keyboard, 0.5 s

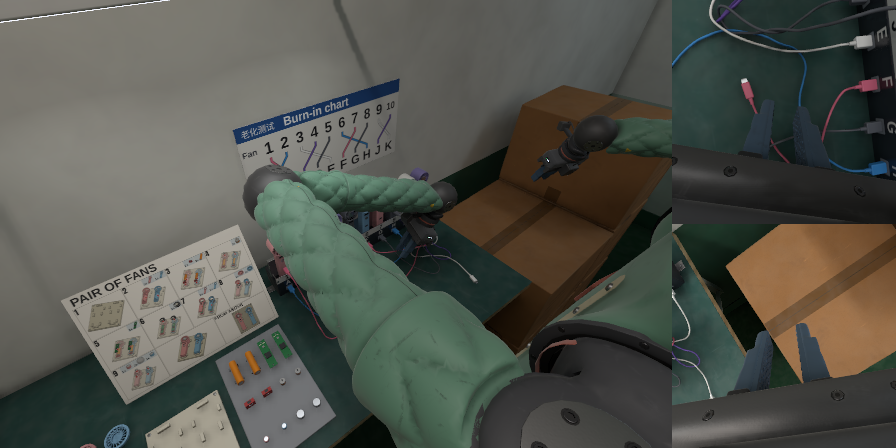R 599 588 857, -12 88 45, 97 0 25, 25. L 167 745 712, -46 88 -11, -25 -1 97, 21. Base. Camera 842, -4 66 75, 100 5 0

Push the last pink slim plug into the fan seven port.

L> a5 f41 s44 q21
